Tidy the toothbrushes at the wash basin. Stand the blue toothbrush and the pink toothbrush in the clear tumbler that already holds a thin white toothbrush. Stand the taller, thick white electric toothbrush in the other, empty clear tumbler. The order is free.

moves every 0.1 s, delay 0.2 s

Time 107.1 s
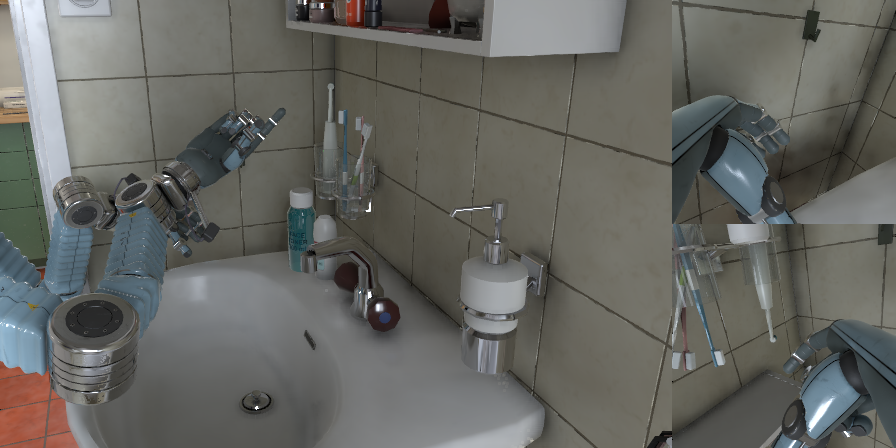C520 R474543497573432489518503598071t517524627i516655627m507569582r491563572l480561563e436586393 L433607526572569490493494400108t516477626i525345627m507345627r489344622l472344603e361637509

hold
hold
hold
hold
hold
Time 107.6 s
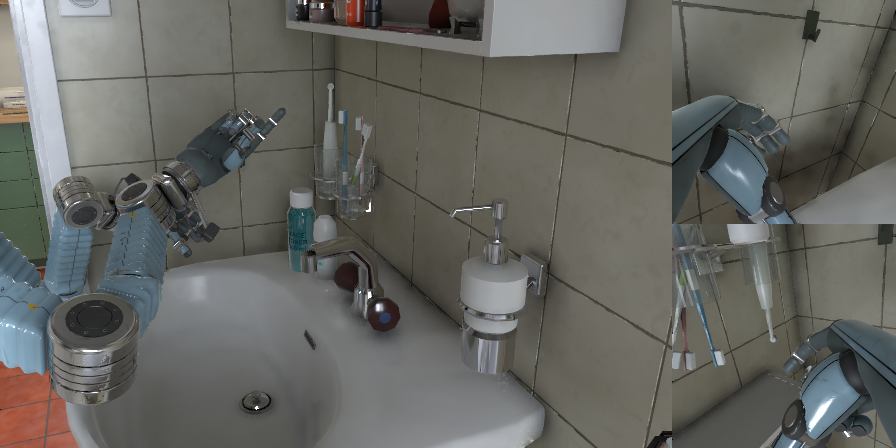C520 R474543497573432489518503598071t517524627i516655627m507569582r491563572l480561563e436586393 L433607526572569490493494400108t516477626i525345627m507345627r489344622l472344603e361637509

hold
hold
hold
hold
hold
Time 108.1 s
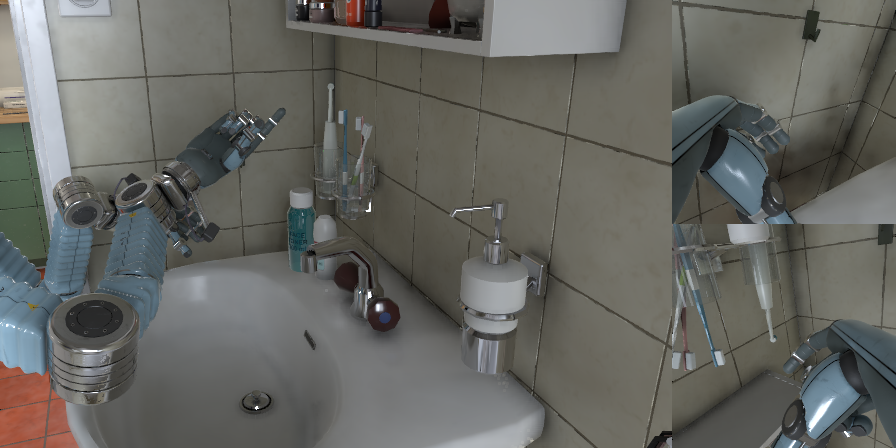C520 R474543497573432489518503598071t517524627i516655627m507569582r491563572l480561563e436586393 L433607526572569490493494400108t516477626i525345627m507345627r489344622l472344603e361637509

hold
hold
hold
hold
hold
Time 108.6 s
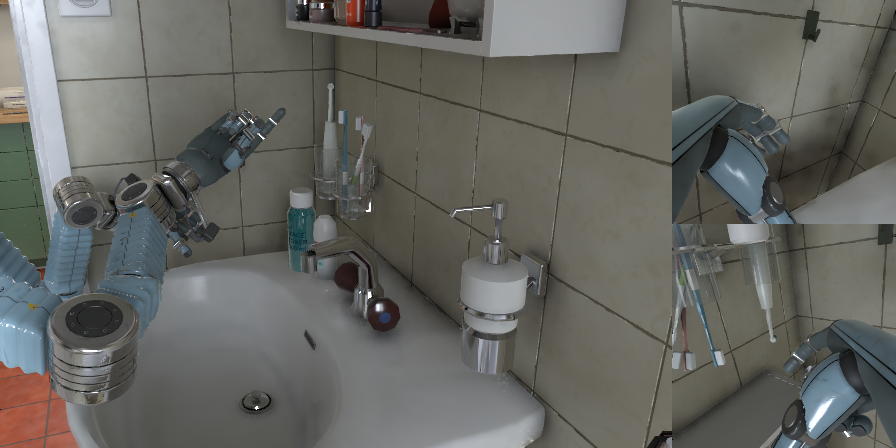C520 R474543497573432489518503598071t517524627i516655627m507569582r491563572l480561563e436586393 L433607526572569490493494400108t516477626i525345627m507345627r489344622l472344603e361637509

hold
hold
hold
hold
hold
